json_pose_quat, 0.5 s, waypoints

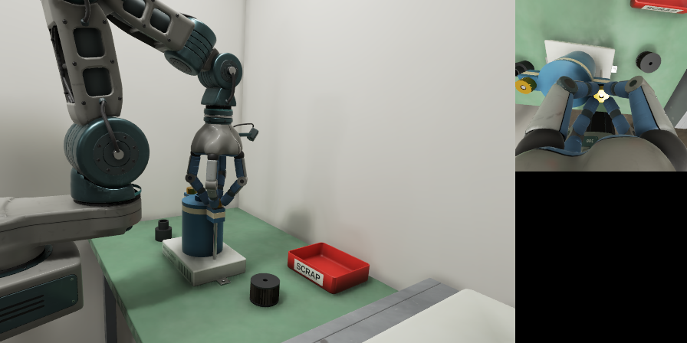R 431 -98 177, 0 0 -100, -80 -59 0, 18, tips 0 -18 156, 19 0 156, 0 19 157, -18 0 156. Base. Camera -60 -621 375, 75 63 -19, 65 -76 5
{"arm": {"position": [0.431, -0.098, 0.177], "rotation": [0.000, -0.893, 0.450, 0.001], "gripper": 0.018, "thumb": [0.000, -0.018, 0.156], "index": [0.019, 0.000, 0.156], "middle": [0.000, 0.019, 0.157], "ring": [-0.018, 0.000, 0.156]}, "base": [0.000, 0.000, 0.000]}

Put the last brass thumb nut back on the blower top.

{"arm": {"position": [0.431, -0.098, 0.176], "rotation": [0.000, -0.949, 0.315, 0.002], "gripper": 0.039, "thumb": [0.000, -0.029, 0.157], "index": [0.030, 0.000, 0.157], "middle": [0.000, 0.029, 0.157], "ring": [-0.029, 0.000, 0.157]}}
